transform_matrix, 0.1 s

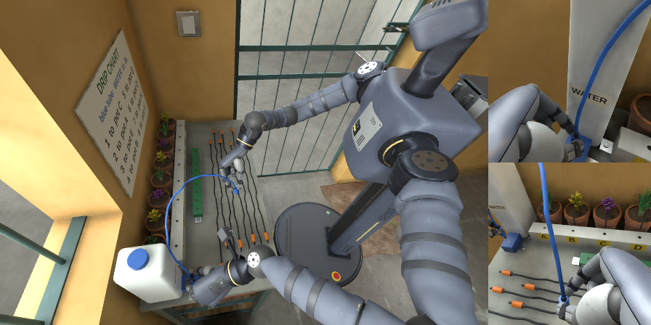R 499 172 152, -32 56 -76, 95 25 -21, 1, tips 15 36 125, 16 59 126, 7 45 63, -10 43 56, -22 42 50. L 567 445 88, 55 -30 -78, -50 -86 -2, 1, tips 17 -36 124, 16 -59 126, 7 -45 63, -10 -43 56, -22 -42 51. Base. Camera 445 585 751, 5 -66 -75, -99 -14 6
right matrix: -0.066 0.945 -0.319 0.499 0.788 0.246 0.565 0.172 0.612 -0.214 -0.761 0.152; gripper: 0.001; thumb: 0.015 0.036 0.125; index: 0.016 0.059 0.126; middle: 0.007 0.045 0.063; ring: -0.010 0.043 0.056; little: -0.022 0.042 0.050
left matrix: 0.669 -0.503 0.547 0.567 -0.407 -0.864 -0.296 0.445 0.622 -0.025 -0.783 0.088; gripper: 0.001; thumb: 0.017 -0.036 0.124; index: 0.016 -0.059 0.126; middle: 0.007 -0.045 0.063; ring: -0.010 -0.043 0.056; little: -0.022 -0.042 0.051
base: 0.000 0.000 0.000

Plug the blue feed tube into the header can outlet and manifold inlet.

right gripper: 0.000; thumb: 0.016 0.051 0.120; index: 0.018 0.043 0.120; middle: 0.006 0.045 0.063; ring: -0.011 0.043 0.056; little: -0.021 0.041 0.051
left matrix: 0.648 -0.501 0.574 0.566 -0.470 -0.856 -0.216 0.441 0.599 -0.129 -0.790 0.072; gripper: 0.000; thumb: 0.018 -0.049 0.119; index: 0.018 -0.044 0.120; ring: -0.011 -0.043 0.056; little: -0.021 -0.042 0.051
